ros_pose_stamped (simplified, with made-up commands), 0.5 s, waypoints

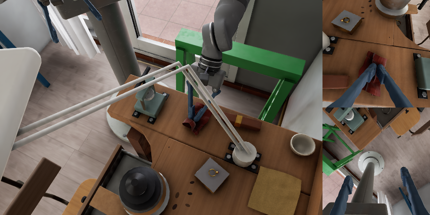R 327 -94 241, 0 0 -100, 20 -98 0, 124. L 631 142 20, 40 -45 -80, -75 -66 -1, 1. Camera 952 -9 731, -48 8 -87, 36 93 -11
right_pose: {position: {x: 0.3269, y: -0.0936, z: 0.2413}, orientation: {x: -0.995, y: -0.099, z: 0.001, w: 0.000}}
right_gripper: {position: 0.1240}
left_pose: {position: {x: 0.6309, y: 0.1422, z: 0.0196}, orientation: {x: 0.863, y: -0.391, z: 0.291, w: 0.129}}
left_gripper: {position: 0.0015}

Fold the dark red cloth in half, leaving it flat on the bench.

right_pose: {position: {x: 0.3269, y: -0.0939, z: 0.2414}, orientation: {x: -0.995, y: -0.099, z: 0.000, w: 0.001}}
left_pose: {position: {x: 0.6276, y: 0.1391, z: 0.0416}, orientation: {x: 0.847, y: -0.405, z: 0.334, w: 0.083}}
left_gripper: {position: 0.0000}
